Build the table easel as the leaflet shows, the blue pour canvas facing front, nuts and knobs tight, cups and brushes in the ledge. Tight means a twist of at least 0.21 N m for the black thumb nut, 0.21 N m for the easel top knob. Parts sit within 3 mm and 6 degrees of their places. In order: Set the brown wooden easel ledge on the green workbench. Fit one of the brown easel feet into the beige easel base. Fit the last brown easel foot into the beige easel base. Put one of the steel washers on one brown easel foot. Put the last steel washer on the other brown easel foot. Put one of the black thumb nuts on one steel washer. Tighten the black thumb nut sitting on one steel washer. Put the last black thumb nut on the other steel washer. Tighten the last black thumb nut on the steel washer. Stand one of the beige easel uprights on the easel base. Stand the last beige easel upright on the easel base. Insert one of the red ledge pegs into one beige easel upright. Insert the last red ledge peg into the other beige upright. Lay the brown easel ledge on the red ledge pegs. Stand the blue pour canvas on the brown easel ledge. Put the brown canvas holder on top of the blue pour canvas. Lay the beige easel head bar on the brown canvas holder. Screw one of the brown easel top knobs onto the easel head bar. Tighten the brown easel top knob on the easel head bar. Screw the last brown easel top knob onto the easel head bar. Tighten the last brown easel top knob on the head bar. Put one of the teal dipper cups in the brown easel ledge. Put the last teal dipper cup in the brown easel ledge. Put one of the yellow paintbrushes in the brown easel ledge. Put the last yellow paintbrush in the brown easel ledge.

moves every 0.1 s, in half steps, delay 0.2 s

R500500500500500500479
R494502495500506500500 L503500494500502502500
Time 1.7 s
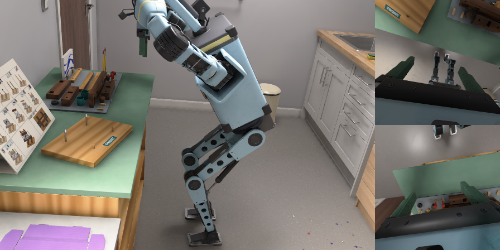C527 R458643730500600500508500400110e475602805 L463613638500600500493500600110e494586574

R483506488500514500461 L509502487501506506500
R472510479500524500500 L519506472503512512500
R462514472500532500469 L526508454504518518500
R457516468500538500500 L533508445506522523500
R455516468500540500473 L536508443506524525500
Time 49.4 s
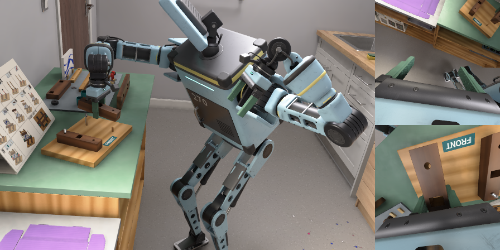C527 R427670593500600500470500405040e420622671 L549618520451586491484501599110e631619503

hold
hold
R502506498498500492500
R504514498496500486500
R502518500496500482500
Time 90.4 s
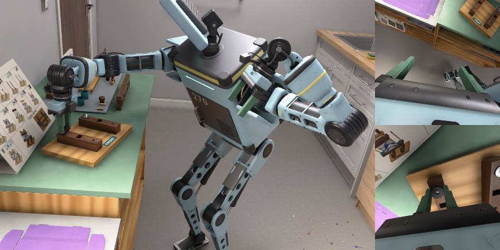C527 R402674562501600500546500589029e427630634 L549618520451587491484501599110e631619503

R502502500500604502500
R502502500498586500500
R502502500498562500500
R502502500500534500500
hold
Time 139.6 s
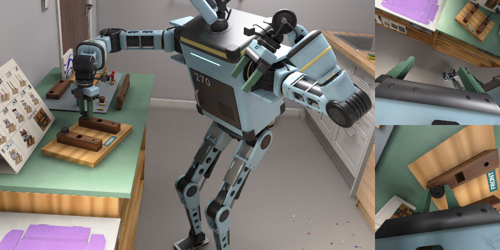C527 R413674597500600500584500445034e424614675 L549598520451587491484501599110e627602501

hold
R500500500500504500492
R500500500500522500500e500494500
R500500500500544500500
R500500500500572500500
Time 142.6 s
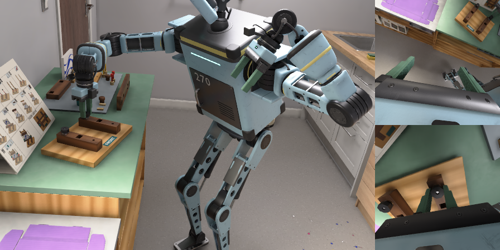C527 R413674597501600500548500588029e424619675 L549598520451587491484501599110e628602501

R500500500500584500500
R500500500500560500500
R500500500500534500500
hold
hold
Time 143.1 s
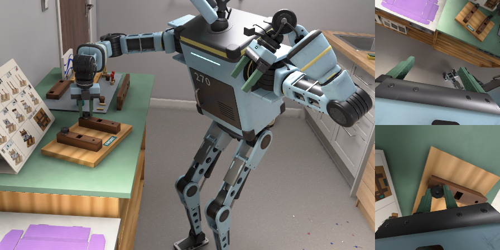C527 R413674597501600500597499525029e425620675 L549598520451587491484501599110e628602501

hold
R500500500500500500513
hold
hold
hold
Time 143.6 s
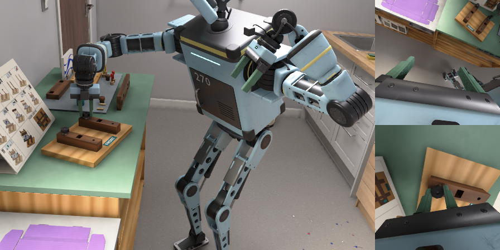C527 R413674597501600500598499519036e425620675 L549598520451587491484501599110e628602501

R500500500500488500500
R500500500500466500500
R500500500500440500500
R500500500500416500500e498490500
R500500500500400500500
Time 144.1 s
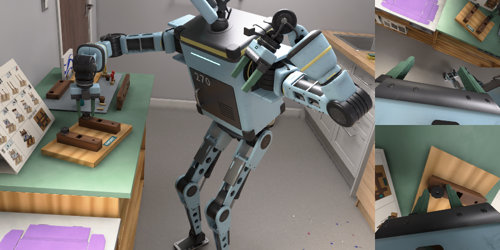C527 R413674597501600500593499536042e425620675 L549598520451587491484501599110e628602501

R500500500500394500500
R500500500500394500500
R500500500500394500500
R500500500500396500500
R500500500500394500500e498490502
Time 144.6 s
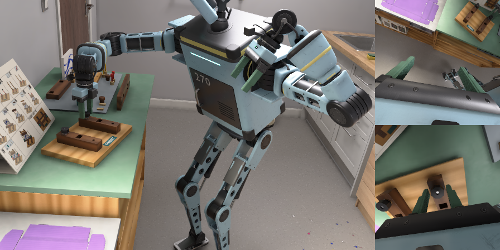C527 R413674597501600500527500596042e424618675 L549598520451587491484501599110e628602501

R500500500500394500500
R500500500500394500500
R500500500500394500500
R500500500500394500500
R500500500500394500500
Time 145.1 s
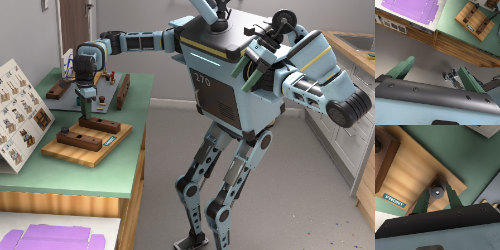C527 R413674597500600500435500576042e424617675 L549598520451587491484501599110e627602501

R500500500500394500500e500490502
R500500500500396500500
R500498500500394500500
R500502500500394500500
R500500500500394500500
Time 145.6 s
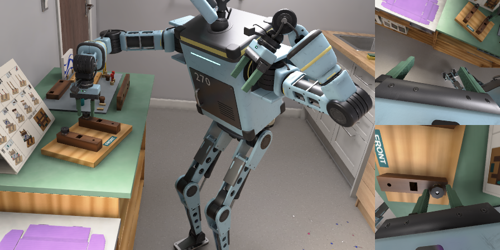C527 R413674597500600500401500489042e424615675 L549598520451587491484501599110e628601501

R500500500500394500500
R500500500500394500500
R500500500500394500500e498490500
R500500500500394500500
R498498500500394500500
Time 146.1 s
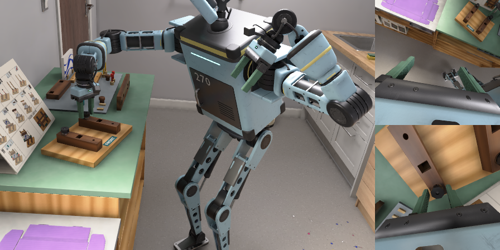C527 R413674597500600499454499411042e424615675 L549598520451587491484501599110e628602501

R500498500500396500500
R500500500502394500500
R500502500502394500500
R500500500500406500500
R500500500500426500500
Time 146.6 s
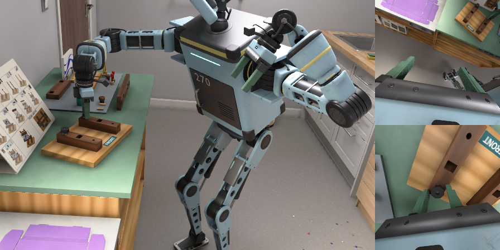C527 R413674597500600500549500413042e424614675 L549598520451587491484501599110e627602501

R500500500500454500500
R500500500500480500500
hold
hold
R500500500500500500492
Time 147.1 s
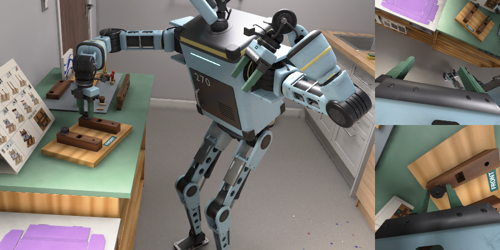C527 R413674597501600500583499445042e424614675 L549598520451587491484501599110e628602501

hold
R500500500500500500492
hold
R500500500500502500492
hold
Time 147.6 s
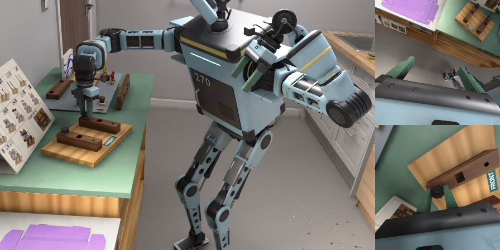C527 R413674597501600500583499445030e424614675 L549598520451587491484501599110e628602501

R500500500500500500492
hold
R500500500500512500500e500492500
R500500500500532500500
R500500500500558500500
R500500500500584500500
